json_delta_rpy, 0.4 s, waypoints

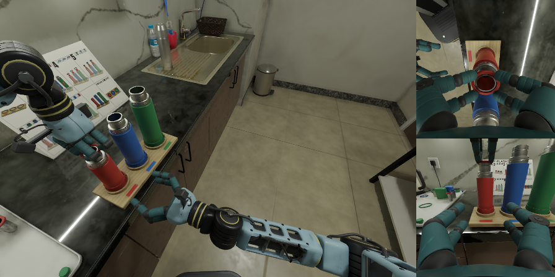R 340 153 937, 43 90 0, 90 -43 0, 69, tips 19 -42 131, 19 43 132, -19 42 131, -19 -43 132. L 400 284 1026, 0 0 -100, 44 90 0, 23, tips 19 20 108, 19 -20 108, -19 -20 108, -19 20 108. Base. Camera 132 -1 1367, 68 -2 -74, -3 -100 0

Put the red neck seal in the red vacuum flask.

{"right": {"position": {"x": 0.3, "y": -0.3, "z": -0.1}, "thumb": {"thumb_x": 0.0, "thumb_y": 0.2, "thumb_z": 0.0}, "index": {"index_x": 0.0, "index_y": 0.2, "index_z": 0.0}, "middle": {"middle_x": 0.0, "middle_y": 0.8, "middle_z": 0.2}, "ring": {"ring_x": 0.0, "ring_y": -0.2, "ring_z": 0.0}}, "left": {"position": {"x": 0.4, "y": -0.1, "z": -20.6}, "rotation": {"roll": -0.1, "pitch": 0.0, "yaw": -0.3}, "grip": 0.08, "thumb": {"thumb_x": 0.0, "thumb_y": -2.2, "thumb_z": -0.8}, "index": {"index_x": 0.0, "index_y": 4.0, "index_z": -3.0}, "middle": {"middle_x": 0.0, "middle_y": 2.8, "middle_z": -1.2}, "ring": {"ring_x": 0.0, "ring_y": -2.9, "ring_z": -1.3}}, "base": {"forward": 0.0, "left": 0.2, "turn_left": 0.0}}
